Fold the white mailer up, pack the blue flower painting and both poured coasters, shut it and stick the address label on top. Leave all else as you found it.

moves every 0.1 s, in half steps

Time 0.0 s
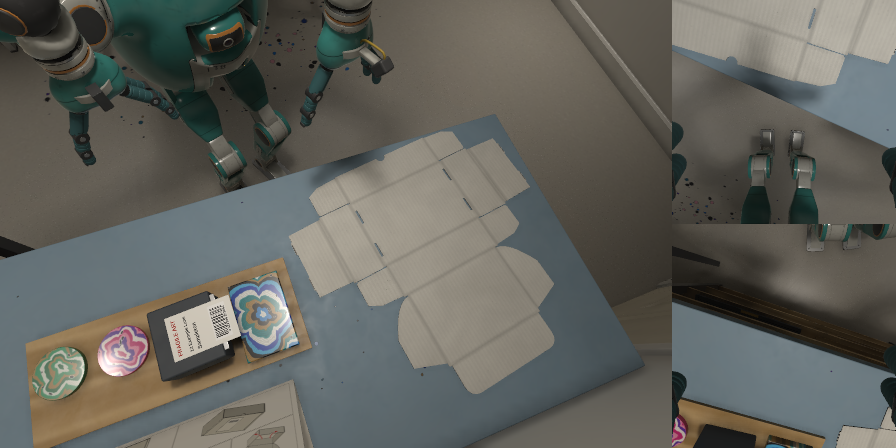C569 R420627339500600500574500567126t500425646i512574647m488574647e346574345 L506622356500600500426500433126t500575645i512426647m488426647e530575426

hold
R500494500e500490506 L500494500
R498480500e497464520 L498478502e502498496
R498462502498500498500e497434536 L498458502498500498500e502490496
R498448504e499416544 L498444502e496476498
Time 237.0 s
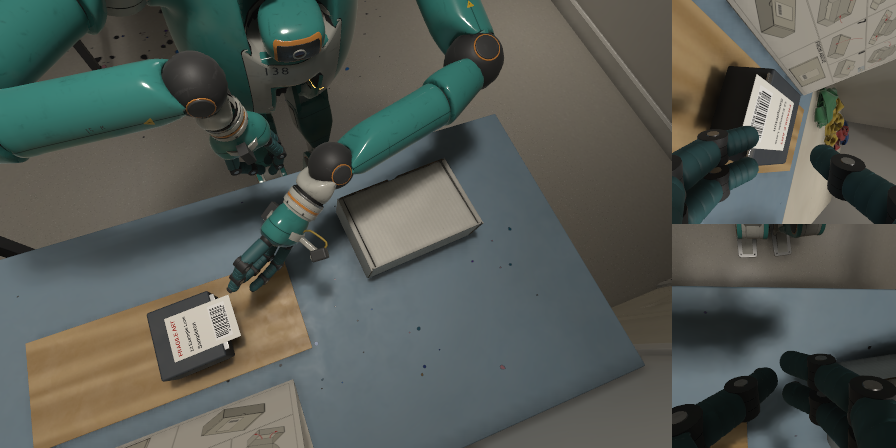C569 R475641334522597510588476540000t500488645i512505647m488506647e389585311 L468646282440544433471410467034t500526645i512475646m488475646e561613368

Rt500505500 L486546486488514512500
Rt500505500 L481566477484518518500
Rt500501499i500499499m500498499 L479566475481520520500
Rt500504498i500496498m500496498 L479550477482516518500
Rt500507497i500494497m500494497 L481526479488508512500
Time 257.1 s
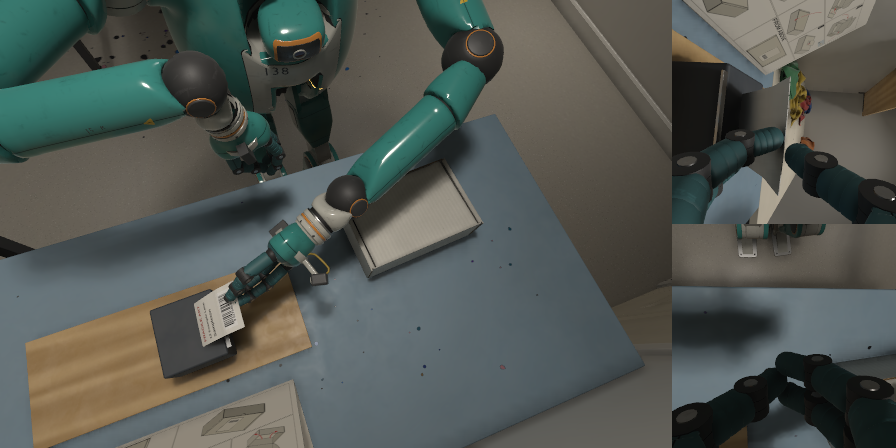C569 R475641334522597510588476540000t500493645i512503646m488503646e389585311 L465644277425522438482403486015t500509645i512491646m488463653e558609365

Li500501499m500497499
Li500504498m500509499
Li500507498
hold
Lm500509499
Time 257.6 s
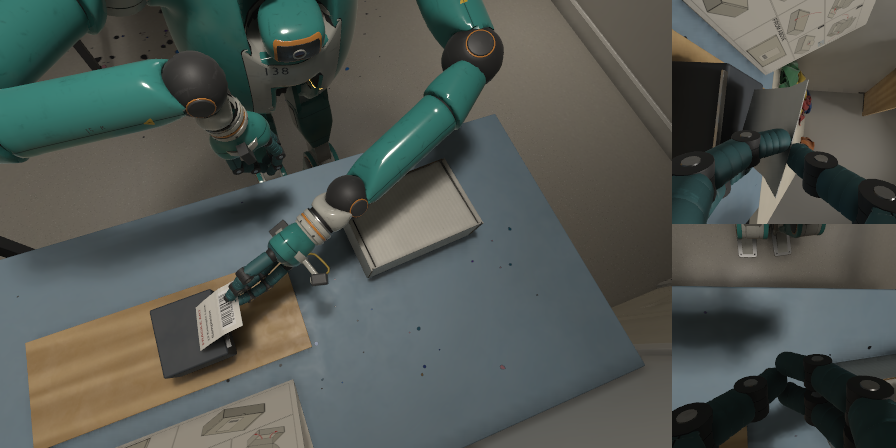C569 R475641334522597510588476540000t500493645i512503646m488503646e389585311 L465644277425522438482403486009t500509646i512496644m488471652e558609365

Li500502501m500509499
Li500499501m500509498
Li500497502m500509498
Li500494502m500508498
Lm500508498
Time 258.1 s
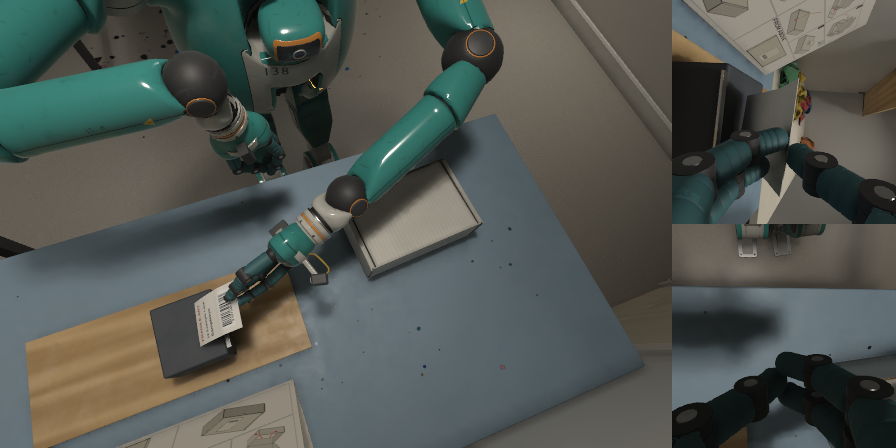C569 R475641334522597510588476540000t500493645i512503646m488503646e389585311 L465644277425522438482403486004t500510646i512493646m488484650e558609365

Li500496500m500508497
Lm500507497
Lm500506498
Li500502498m500504498
Li500505498
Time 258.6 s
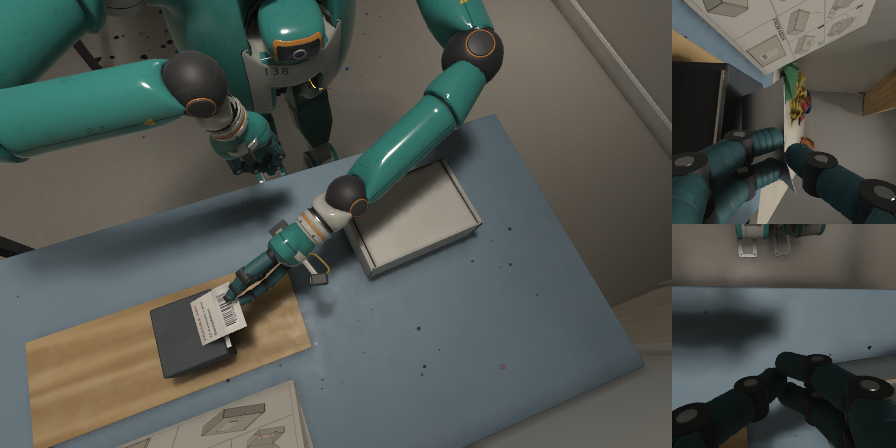C569 R475641334522597510588476540000t500493645i512503646m488503646e389585311 L465644277425522438482403486000t500510646i512492645m488493646e558609365

Li500506498
Li500504500
Li500504500
Li500502501
Li500500501
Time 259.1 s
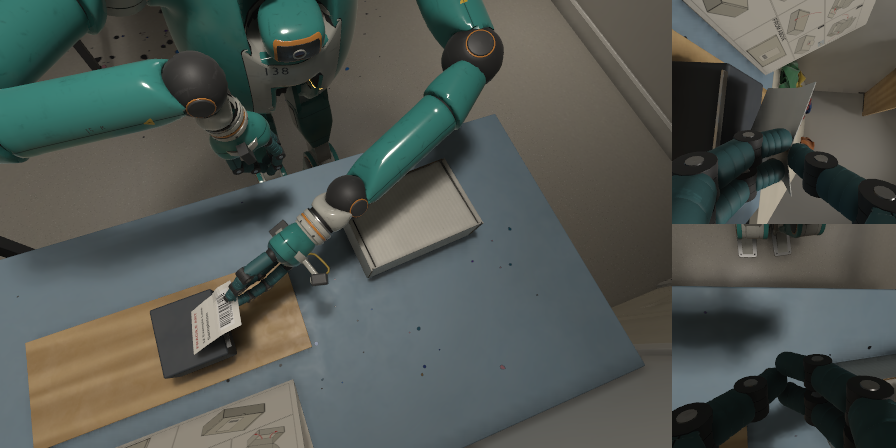C569 R475641334522597510588476540000t500493645i512503646m488503646e389585311 L465644277425522438482403486000t500510646i512497645m488493646e558609365

L518490510t500499500i500497502
L551474527502500498500i500495501
L579466540504498496500t500498500i500496500
L589468548504500494500t500499500i500496500
L593480556504500496500
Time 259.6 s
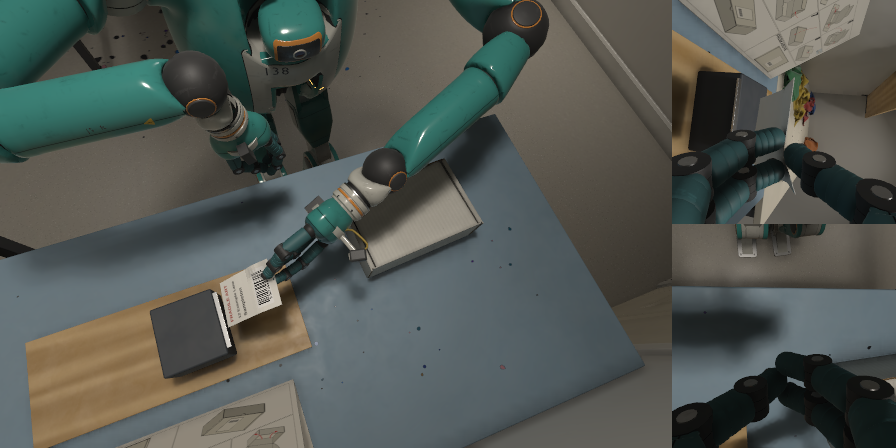C569 R475641334522597510588476540000t500493645i512503646m488503646e389585311 L482637286426526438479403484000t500508646i512492646m488493646e573602372

L596488563504500496500t500501500i500499499
L600496567506500496500i500502499
L602494567504502496500i500504498e564430568
L602498567504502496500i500506499
L600500567504502496500
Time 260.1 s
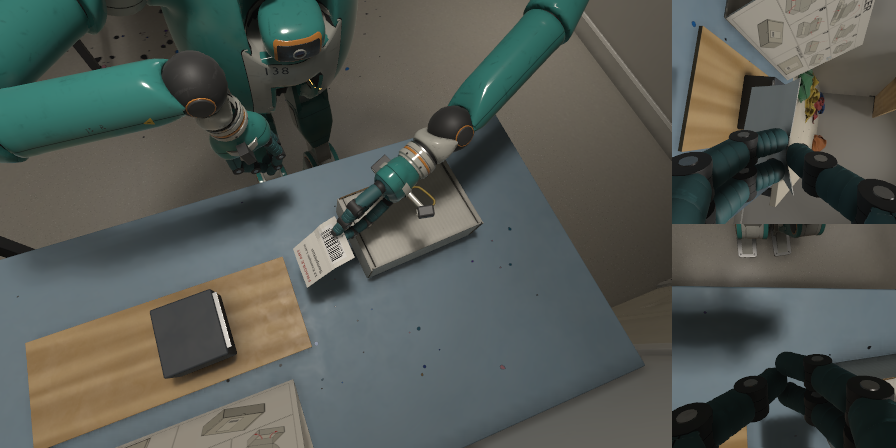C569 R475641334522597510588476540000t500493645i512503646m488503646e389585311 L509636304427531439476405480000t500509646i512495645m488493646e593588391

R518502484 L602502565504500496500
R555504455 L598506563504500494500i500501501
R584506436 L593512558504502494500i500498502
R594508434 L587516552506502494500t500499499i500495502
R597508444 L581520550506500492500t500498499i500495501
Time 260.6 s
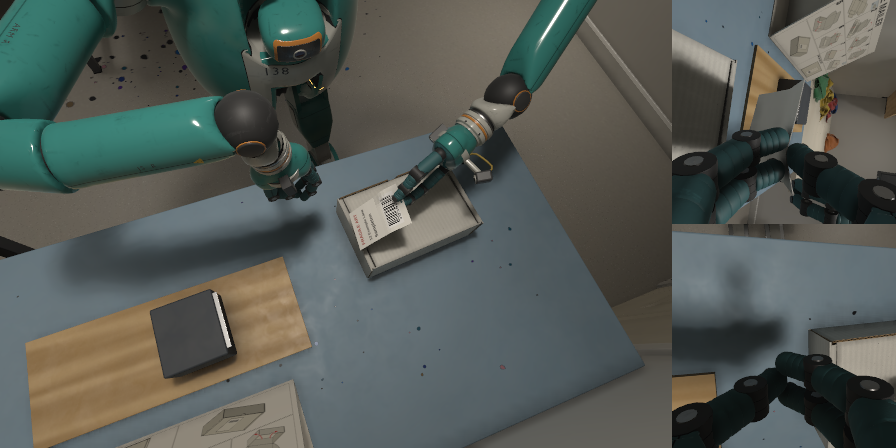C569 R493642321522597511588476540000t500493645i512503646m488503646e403589306 L535639320429537441471407476000t500509645i512494646m488493646e600573408

R597510458 L577522550506500492500t500499500i500496500
R599510475 L567528544506502492500i500496500
R598514485e596506498 L551534529506502492500i500498499
R600514491 L534536519506500494500i500501499
R600514495 L524538511506500494500i500505498
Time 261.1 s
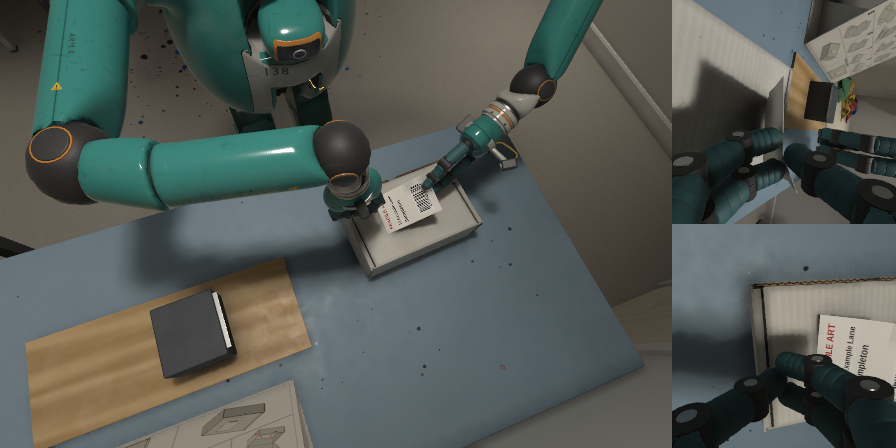C569 R520646315521597511588476540000t500493645i512503646m488503646e429593305 L549648329431545443465411471000t500509646i512491646m488493646e602569415

R588520502 L520538509506500492500i500506498
R570526506 L518538508506500492500i500505499
R554532511 L514528506i500504500
R542536515 L506514502502500498500
R528530513 Lt500501499i500501501
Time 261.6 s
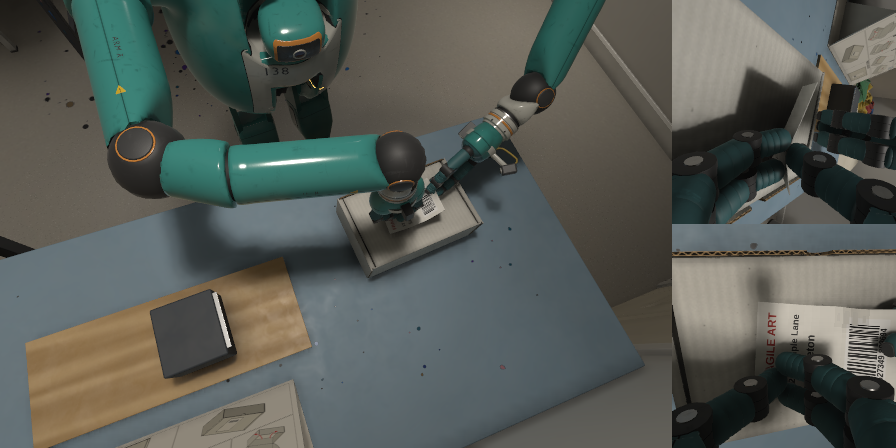C569 R535653317522597510588476540000t500493645i512503646m488503646e447597309 L552655330433550445462413468000t500509646i512496645m488493646e601571413

L500500500i500498501
Li500496501
Li500496500
Li500496500
Lt500499501
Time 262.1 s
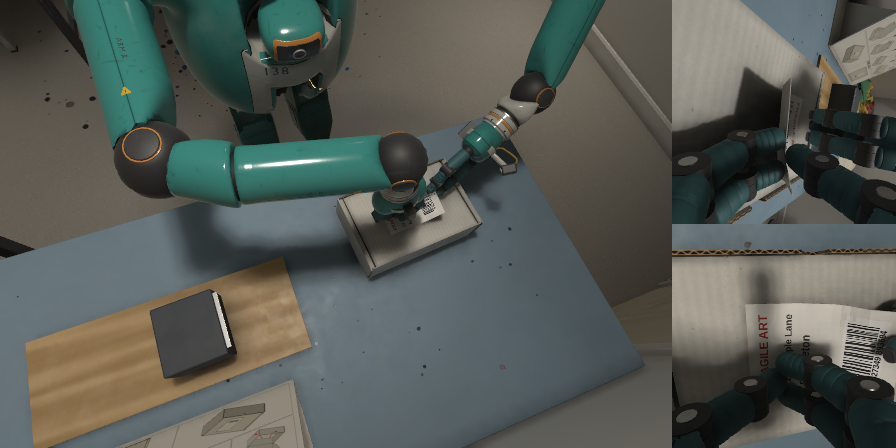C569 R537654318522597510588476540000t500493645i512503646m488503646e449598310 L552655331433550445462413468000t500510645i512492646m488493646e601571413

Li500498500
R500502500 Li500501499
R502516500 Li500503499
R504530502 Li500506499
R502534502 Li500504500
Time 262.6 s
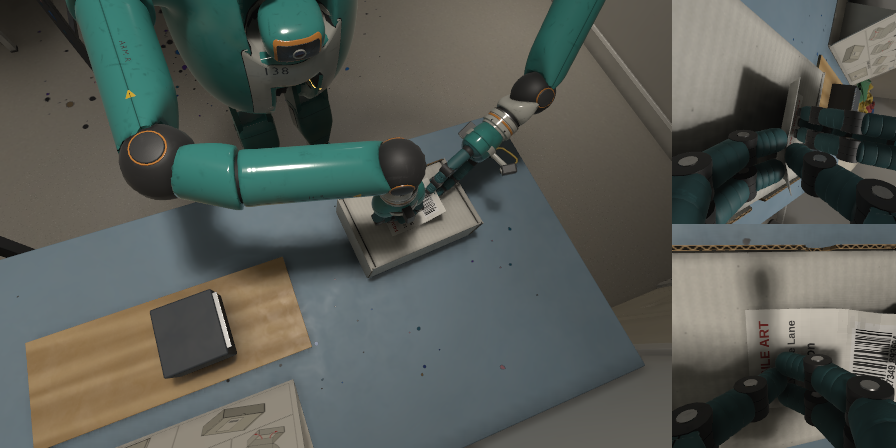C569 R537658318522597510588476540000t500493645i512503646m488503646e449600310 L552655331433550445462413468000t500509646i512495645m488493646e601571413

R500530502 Li500504500
R500518500 Lt500500499i500501500
Rt500503499i500496498m500496498
Rt500507498i500493497m500493497 Lt500499498i500498500
Rt500507497 Lt500498498i500496500
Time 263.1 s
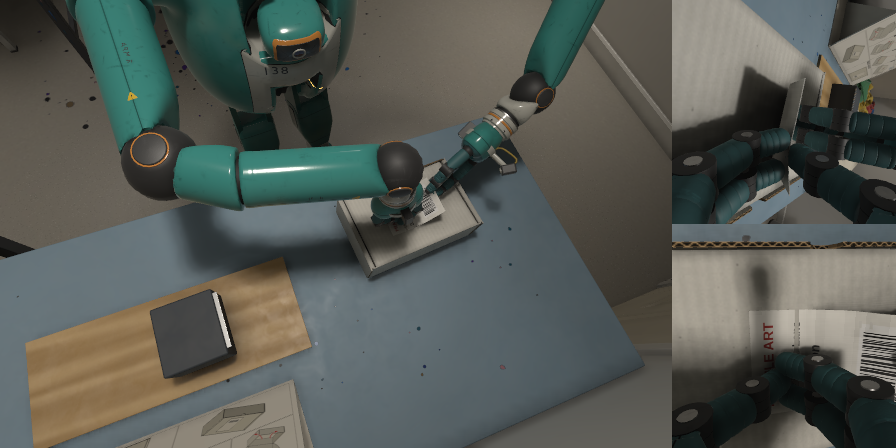C569 R537660318522597510588475540000t500496643i512502646m488503646e449602310 L552655331433550445462413468000t500510645i512495645m488493646e601571413

Ri500493497m500493497 Lt500498499i500497500
Lt500500501i500500501
Lt500502501i500502500m500499500
Lt500504501i500501500m500498500
Lt500504500i500498500m500496500
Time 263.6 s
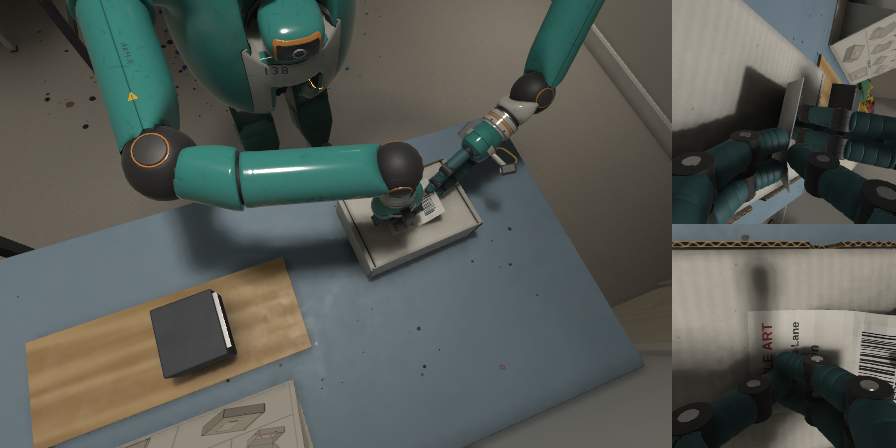C569 R537660318523597510588475540000t500496643i512502646m488502645e449602310 L552655331433550445462413468001t500511645i512495645m488492646e601571413

Lt500505500i500496500m500495500
Lt500508500i500486501m500491501
Li500485501m500491501
Li500485501
Li500489500
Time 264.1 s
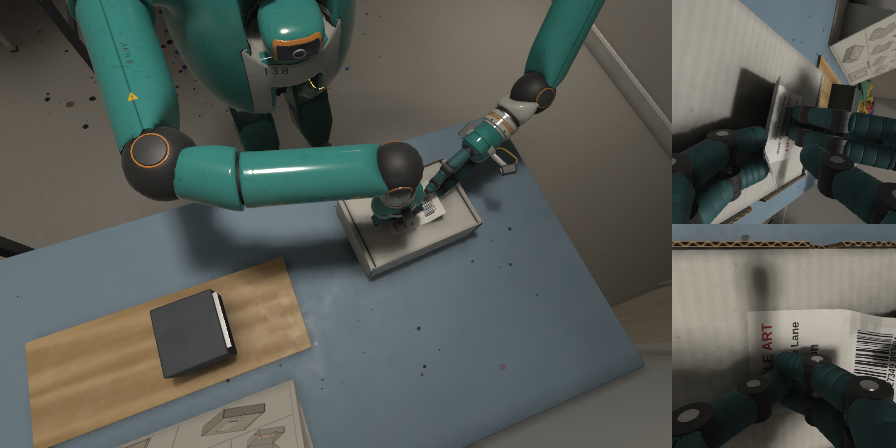C569 R537660318523597510588475541000t500496643i512502646m488502645e449602310 L552655330433550445461413468022t500520646i512479647m488482646e601571413

hold
L502498502
L506496504i500499500
L510494506i500501500
L514492508i500503500
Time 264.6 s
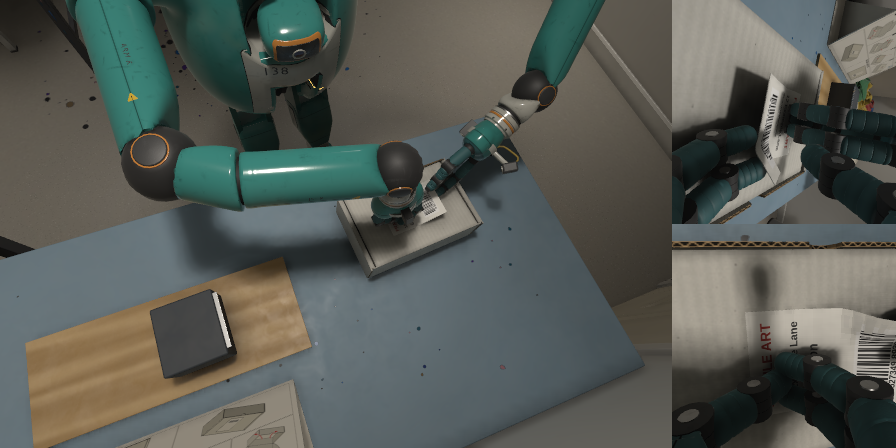C569 R537660318523597510588475541000t500496643i512502646m488502645e449602310 L553654332433550445461413468025t500520646i512475647m488481647e601571414

L516492510i500505500
L514490508i500505500
L514490508i500504500e504496518
L514490510i500503500
L510494508
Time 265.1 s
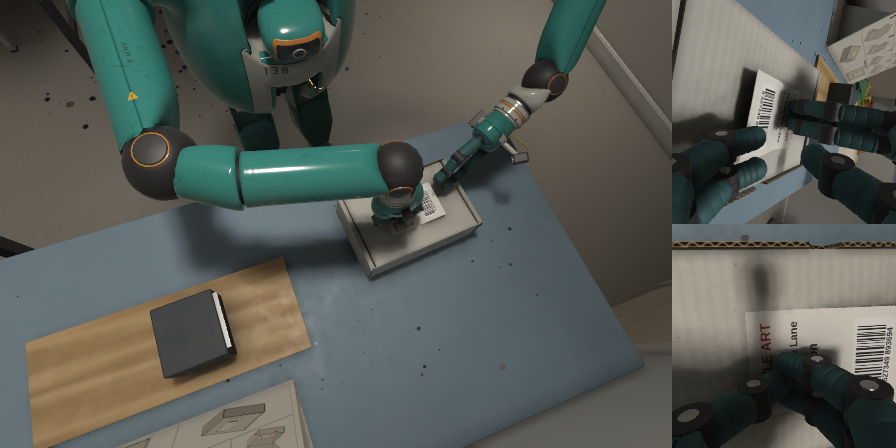C569 R537660318523597510588475541000t500496643i512502646m488502645e449602310 L557652335433550445461413468022t500520646i512480647m488481647e602569418

hold
hold
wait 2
L502500498
L502498496
hold
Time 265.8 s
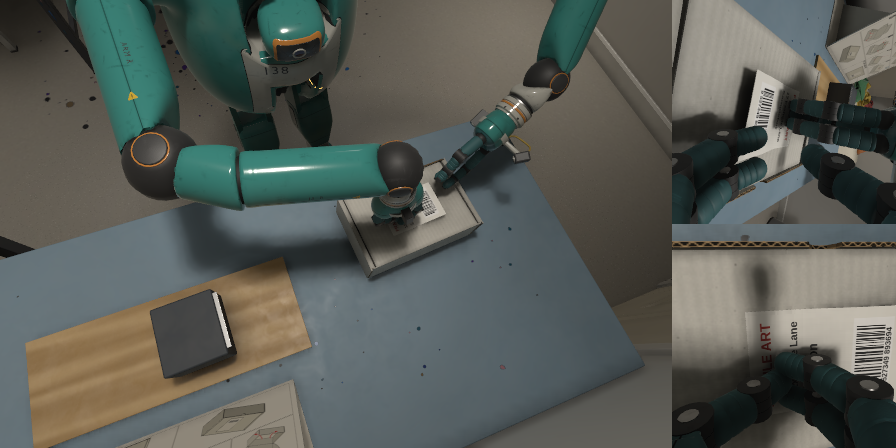C569 R537660318523597510588475541000t500496643i512502646m488502645e449602310 L557651334433550445461413468022t500520646i512481647m488481647e602568419

hold
L502502500
hold
R498504500 L512494502
R498486502 L532480507498500502500
R512472508e512478502 L550468513496500504500
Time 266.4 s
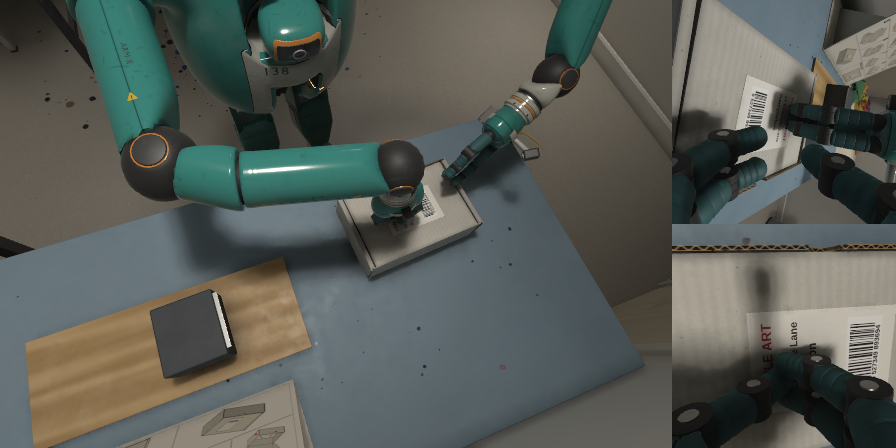C569 R537658318522597510588476540000t500496643i512502646m488502646e449601310 L562649335433549444462413469022t500520646i512481647m488481647e602567420

R542466519e542474515 L558462519496500506500
R551486525 L563462526496500506500
R538516519 L569462530496500506500
R518534508 L559468528
R504532502 L528482515
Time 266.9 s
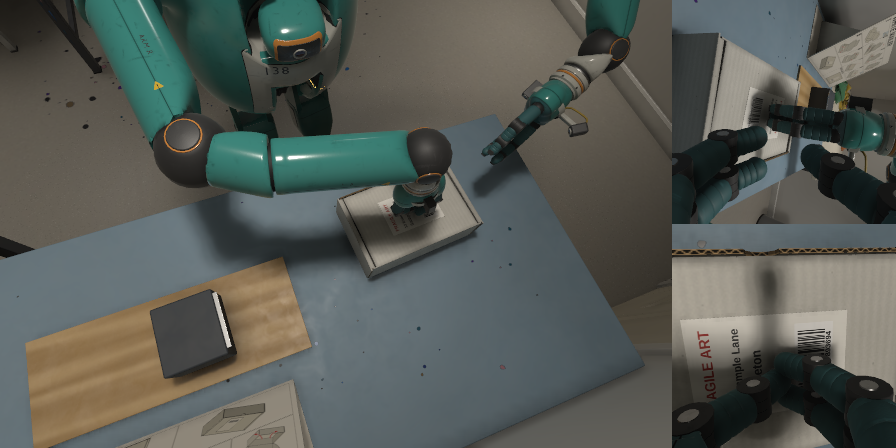C569 R546659323522597510588476540000t500496643i512502646m488502646e458600314 L578638342431544443466410472022t500520646i512481647m488481647e603564430

R500522500
Rt500505498i500495498m500495498
R500502500t500506497i500494497m500494497 L500504498
R500486500
R512472506
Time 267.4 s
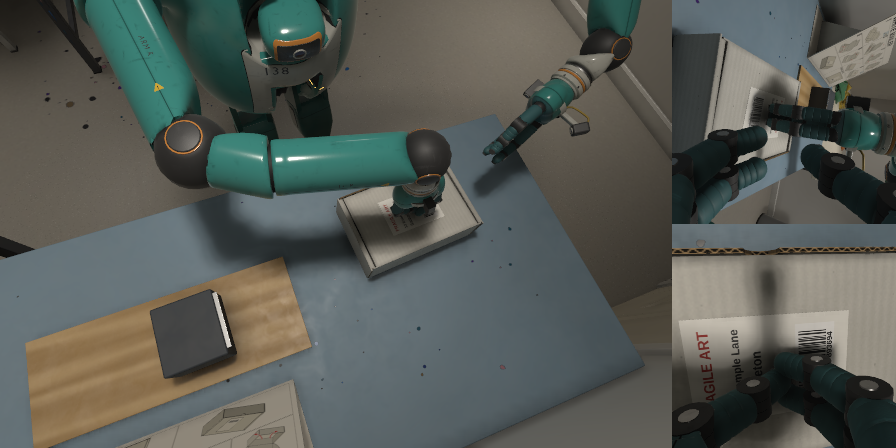C569 R546658323522597510588476540000t500496643i512502646m488502645e458600314 L578639342431544443466410472022t500520646i512481647m488481647e603564431

R538468517
R549486523
R538516517
R518534506 L502502500
R504534502
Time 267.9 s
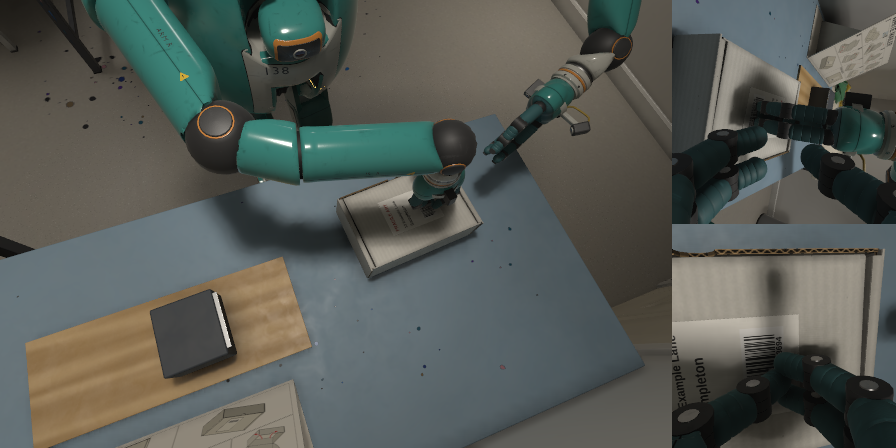C569 R555659327522597510588476540000t500496643i512502646m488502645e467600319 L578639342431544443466410472022t500520646i512481647m488481647e603564431

R498520500
Rt500501500i500498499m500498499
R500510500t500503499i500496498m500496498
Rt500506497i500494497m500494497
Ri500493497
Rt500506498
hold
R498498500t500503499i500496498m500497499 L502500500t500508500i500493500m500492500
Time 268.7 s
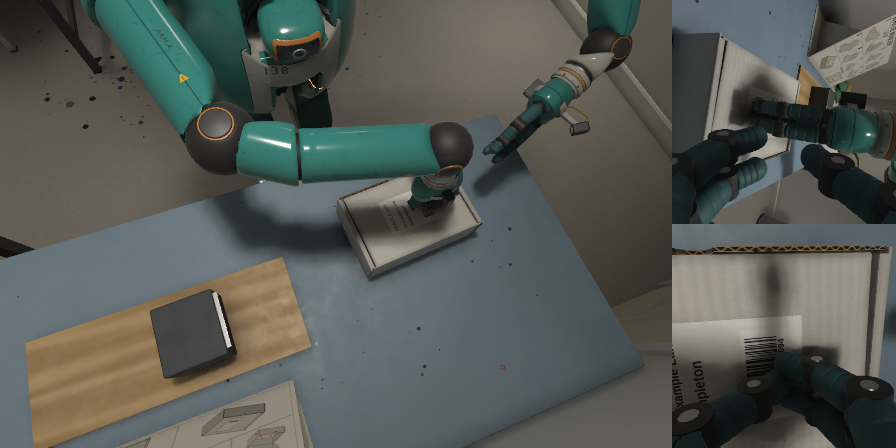C569 R555660327522597510588476540000t500496643i512502646m488502645e467601319 L577639342431544443466410472022t500520646i512481647m488481647e603564430

R498472500t500489502i500511501m500511502e498478496 L506500500t500516500i500484500m500484500
R488450498t500475503i500524502m500528502e488466488 L506500502t500523500i500477500m500477500
R464442491t500470502i500528501m500534501 L504498502498500500500
R436452486t500473501i500524501
R418460480i500518499m500515499
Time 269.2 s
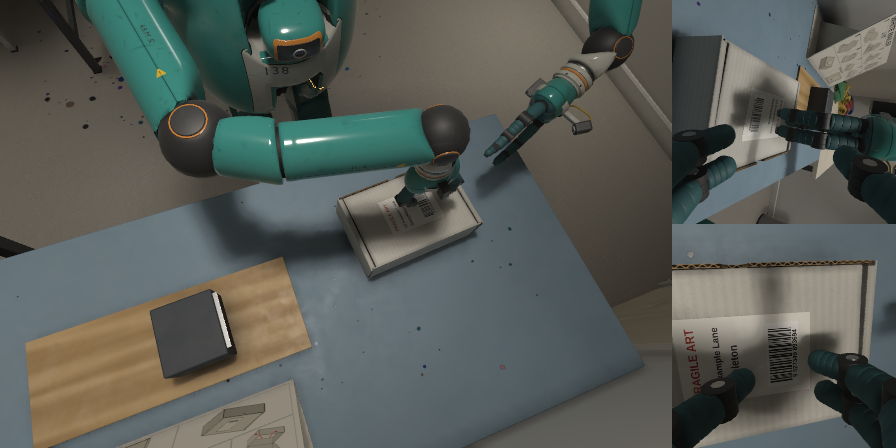C569 R547649325522597510588476540044t500468646i512527647m488532647e459595314 L579638342431544443466410472067t500543646i512459647m488459647e603564431

R411470478
R406472480
R406470480e411480472
R408470480i500501500
R408470480
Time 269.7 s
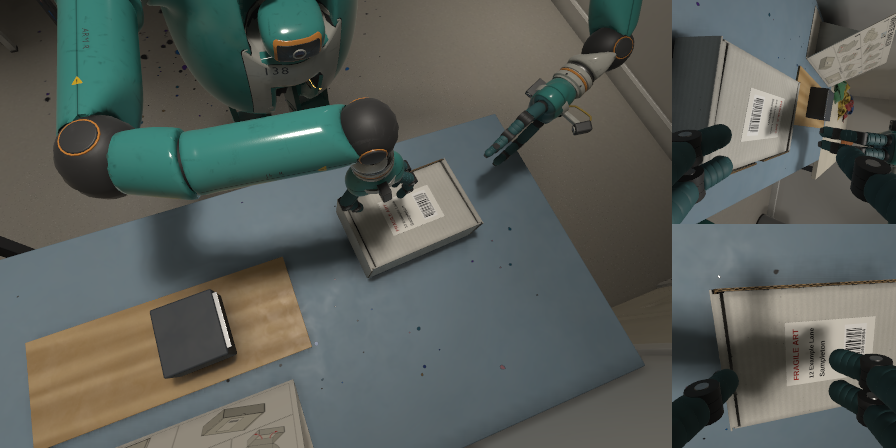C569 R523641319523597510588475540060t500461646i512538646m488538646e435591305 L578638342431544443466410472069t500544646i512457647m488458647e603564431

R406470480
R408470480
R407472478
R426476482
R462488493
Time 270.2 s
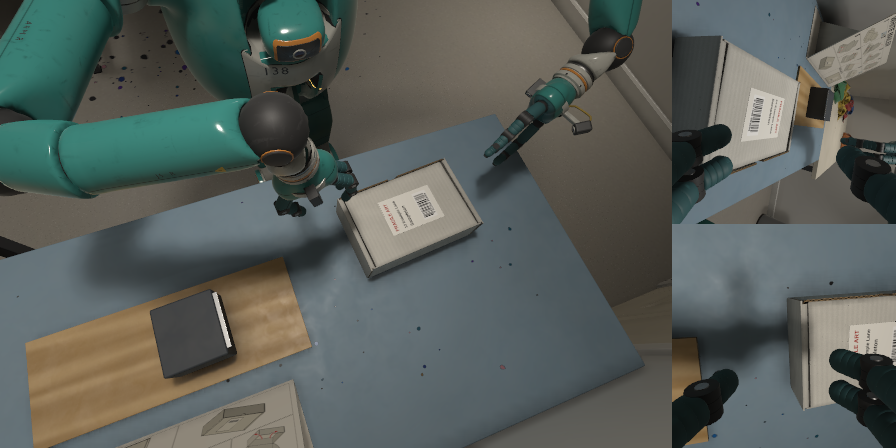C569 R500633314523597510588476540060t500461646i512538646m488538646e411587305 L578638342431544443466410472069t500544646i512457647m488458647e603564431

hold
R502502500
hold
hold
hold
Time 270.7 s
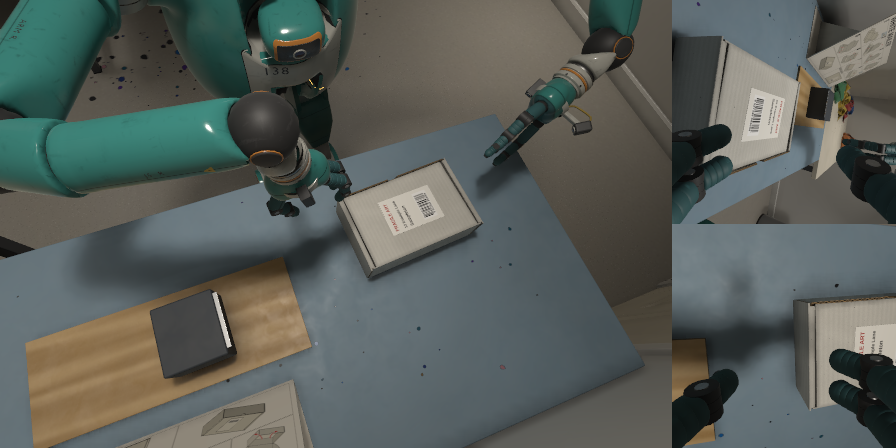C569 R497633314522597510588476540060t500461646i512538646m488538646e410587305 L578638342431544443466410472069t500544646i512457647m488458647e603564431

L498500502
hold
hold
hold
hold
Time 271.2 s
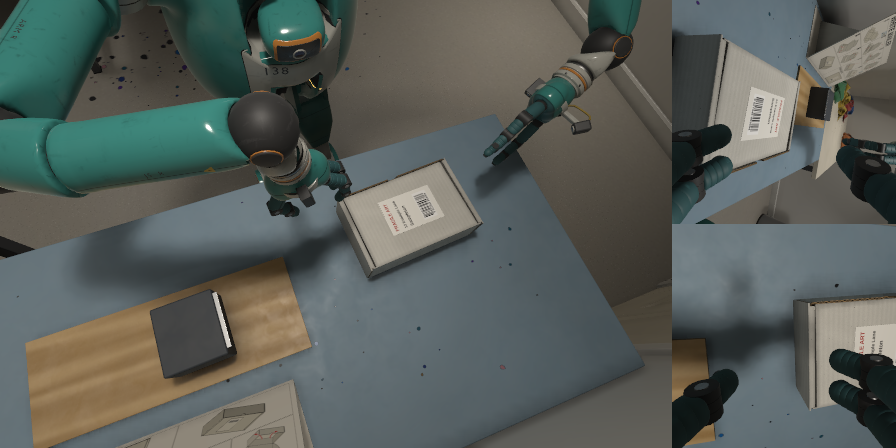C569 R497633314522597510588476540060t500461646i512538646m488538646e410587305 L578638343431544443466410472069t500544646i512457647m488458647e603564431

hold
hold
hold
hold
hold
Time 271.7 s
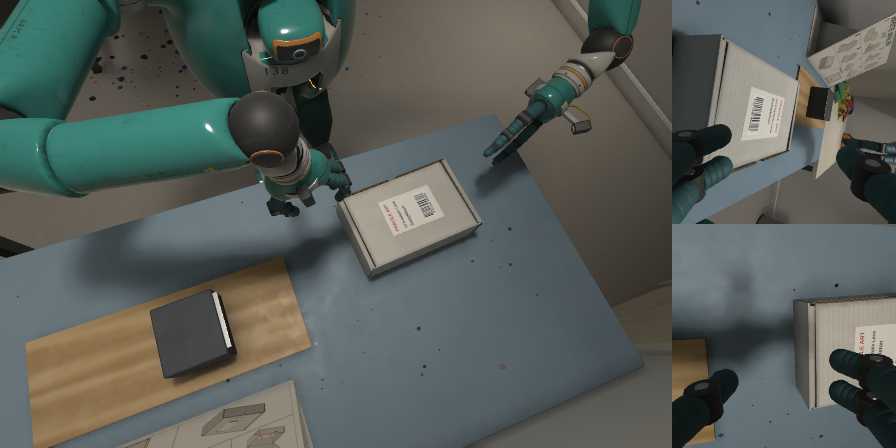C569 R497633314522597510588476540060t500461646i512538646m488538646e410587305 L578638343431544443466410472069t500544646i512457647m488458647e603564431

done
